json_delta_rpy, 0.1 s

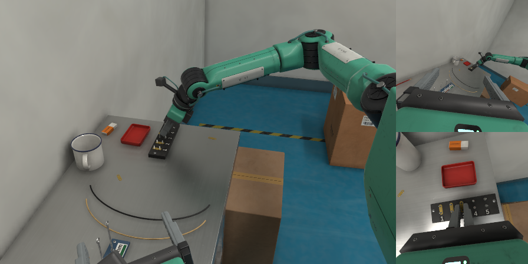R 593 -574 42, 47 -8 -88, -18 -98 -1, 8. L 567 79 329, 36 -91 -19, -91 -39 12, 110. Camera 458 423 759, 2 -81 -59, -100 -3 0

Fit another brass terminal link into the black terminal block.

{"right": {"position": {"x": 0.5, "y": -0.4, "z": -0.2}, "rotation": {"roll": 0.0, "pitch": 0.0, "yaw": -0.2}, "grip": 0.05}}
